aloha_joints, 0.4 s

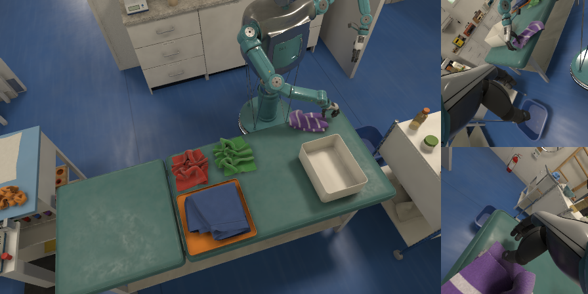R joints 63 0 -84 55 68 -41 -17, 504 93 734, -1 -3 -100, 36 93 -4, 40, tips 15 19 124, 21 75 125, 4 74 126. L joints 43 114 -79 121 138 -23 -77, 275 448 873, -4 4 -100, -73 68 5, 70, tips 15 -5 124, 21 -89 125, 4 -89 125. Torso joints 290. Base. Camera 1273 -982 2253, -50 21 -84, 48 88 -7
[0.750, 1.993, -1.380, 2.105, 2.414, -0.406, -1.344, 0.73, 0.015, -0.005, 0.124, 0.021, -0.089, 0.125, 0.004, -0.089, 0.125, 1.108, 0.008, -1.470, 0.968, 1.190, -0.718, -0.301, 0.42, 0.015, 0.019, 0.124, 0.021, 0.075, 0.125, 0.004, 0.074, 0.126, 0.290, 0.000, 0.000, 0.000]

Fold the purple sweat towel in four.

[0.750, 1.993, -1.380, 2.104, 2.414, -0.406, -1.344, 0.73, 0.015, -0.004, 0.124, 0.021, -0.089, 0.125, 0.004, -0.090, 0.125, 1.109, -0.003, -1.474, 0.949, 1.192, -0.729, -0.305, 0.46, 0.015, 0.017, 0.124, 0.021, 0.076, 0.125, 0.004, 0.076, 0.126, 0.290, 0.000, 0.000, 0.000]
